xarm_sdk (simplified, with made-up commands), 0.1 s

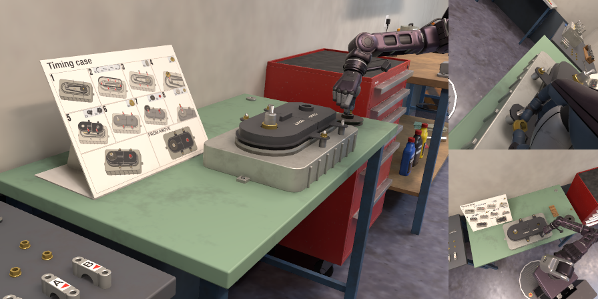R 318 -238 111, -1 -1 -100, 22 97 -1, 6, tips 15 26 91, 15 50 92, 6 38 53, -9 35 47, -18 35 43. Base. Camera 284 1150 455, 25 -91 -33, -96 -29 7
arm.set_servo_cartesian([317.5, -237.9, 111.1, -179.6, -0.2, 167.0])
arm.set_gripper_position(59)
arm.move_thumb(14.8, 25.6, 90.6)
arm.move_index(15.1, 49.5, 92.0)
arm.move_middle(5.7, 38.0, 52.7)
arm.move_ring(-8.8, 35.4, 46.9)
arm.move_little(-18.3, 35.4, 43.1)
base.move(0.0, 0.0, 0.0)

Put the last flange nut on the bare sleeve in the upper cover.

arm.set_servo_cartesian([330.1, -207.0, 112.4, -179.9, -0.1, 171.7])
arm.set_gripper_position(0)
arm.move_thumb(14.7, 32.7, 87.8)
arm.move_index(16.3, 42.4, 88.4)
arm.move_middle(5.7, 37.5, 53.4)
arm.move_ring(-8.5, 35.1, 46.9)
arm.move_little(-18.0, 35.3, 43.1)
base.move(0.3, 0.1, 0.0)
